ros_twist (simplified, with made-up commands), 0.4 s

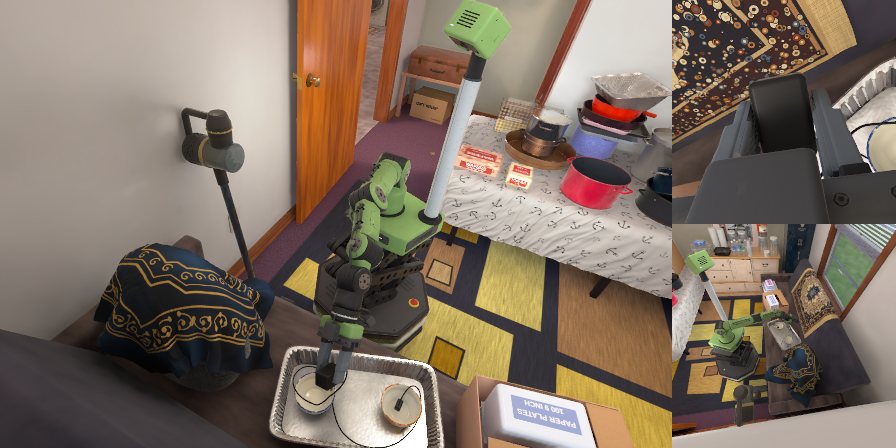R 638 387 325, 63 40 -66, 18 -91 -38, 43. Camera 957 677 1133, -54 -54 -64, -75 66 7

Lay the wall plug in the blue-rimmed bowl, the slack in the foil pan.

twist: {linear: {x: 0.011, y: -0.110, z: -0.194}, angular: {x: -0.06, y: 0.23, z: -0.27}}
gripper: {position: 0.033}
